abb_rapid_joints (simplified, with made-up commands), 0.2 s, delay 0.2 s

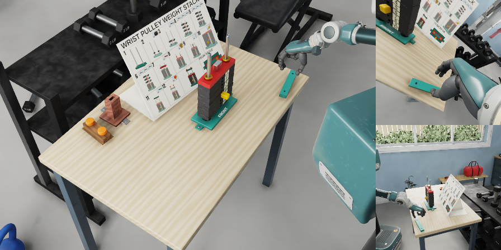R joints 65 52 -85 68 101 -35 -26, 639 -276 90, -1 7 -100, 86 51 2, 42, tips 15 18 125, 24 76 125, 6 76 125, -10 40 66, -22 39 60. Torso joints 731. Base. Camera -263 581 1108, 60 -29 -75, -44 -90 0
MoveAbsJ [64.7,51.9,-85.5,67.9,101.2,-34.6,-25.7], v10, fine, tool0;
g_MoveTo 42.1;
Set_thumb [15.1,18.4,124.6];
Set_index [23.6,75.5,125.2];
Set_middle [6.4,75.5,125.5];
Set_ring [-10.0,40.1,66.5];
Set_little [-21.6,39.3,60.0];
Set_torso [730.8];
Set_base [0.0,0.0,0.0];

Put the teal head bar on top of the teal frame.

MoveAbsJ [62.3,50.0,-81.6,62.6,106.0,-38.0,-42.1], v150, fine, tool0;
g_MoveTo 42.3;
Set_thumb [15.4,18.2,125.0];
Set_index [23.6,75.5,125.5];
Set_middle [6.3,75.7,125.5];
Set_ring [-10.1,40.1,65.8];
Set_little [-21.4,39.3,60.1];
Set_base [0.1,0.0,0.0];
